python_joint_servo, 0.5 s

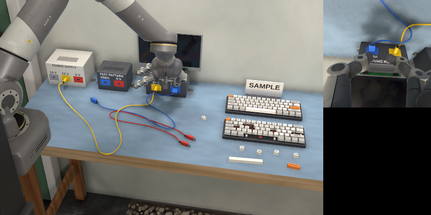R joints 22 46 -22 98 -97 -41 0, 641 -344 929, 49 4 -87, -10 100 -1, 29, tips 0 -21 176, 30 126 155, 0 31 178, -30 125 157. Torso joints 814. Camera -733 -652 1822, 79 20 -58, 24 -97 0
arm.servo_j([0.381, 0.795, -0.385, 1.717, -1.701, -0.715, 0.000])
arm.gripper.move(0.029)
arm.move_thumb(0.000, -0.021, 0.176)
arm.move_index(0.030, 0.126, 0.155)
arm.move_middle(0.000, 0.031, 0.178)
arm.move_ring(-0.030, 0.125, 0.157)
torso.move(0.814)

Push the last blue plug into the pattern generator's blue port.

arm.servo_j([0.377, 0.786, -0.389, 1.725, -1.708, -0.720, 0.008])
arm.gripper.move(0.030)
arm.move_thumb(0.000, -0.023, 0.176)
arm.move_index(0.030, 0.121, 0.160)
arm.move_middle(0.000, 0.032, 0.177)
arm.move_ring(-0.030, 0.123, 0.159)
